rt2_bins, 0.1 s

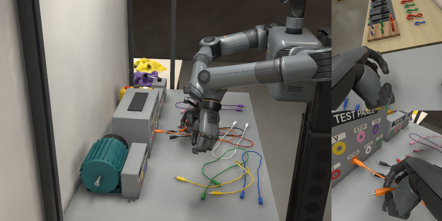R 466 86 70, 34 18 -92, 21 -97 -11, 0, tips 13 34 107, 25 54 109, 6 45 62, -14 42 56. L 411 471 201, 37 -6 -93, 29 -94 18, 9, tips 17 -28 107, 26 -64 109, 6 -44 75, -13 -40 66. Base. Camera 388 1640 847, 9 -91 -40, -99 -11 1

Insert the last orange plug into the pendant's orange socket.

0 127 107 128 131 130 117 255 129 130 126 129 126 126 128 128 128 128 128 128 128 128 128 128 128 128 229 128 128 128 128 128 128 128 128 128 128 128 128 128 128 128
